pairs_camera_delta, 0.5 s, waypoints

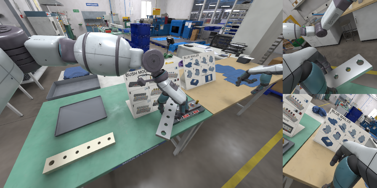R 653 -41 588, 0 77 63, -34 -60 73, 41, tips 21 16 154, 21 100 155, 9 54 93. L 135 89 450, 0 78 63, -91 -26 32, 49, tips 22 -22 153, 30 -91 155, 6 -92 155. Base. Head 5 39. Camera 1374, 0 -77 -63

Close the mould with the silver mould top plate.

R: position x=+0 y=+0 z=-1 rotation rx=+0.1 ry=-0.1 rz=+0.1 grip=-1 thumb thumb_x=+0 thumb_y=+0 thumb_z=+0 index index_x=+0 index_y=+0 index_z=+0 middle middle_x=+0 middle_y=+0 middle_z=+0 | L: position x=+130 y=-52 z=+97 rotation rx=+0.2 ry=+26.1 rz=+21.5 grip=-15 thumb thumb_x=+2 thumb_y=-31 thumb_z=-8 index index_x=-1 index_y=+22 index_z=-5 middle middle_x=+0 middle_y=+12 middle_z=-3 | base forward=+0 left=+0 turn_left=+0.0
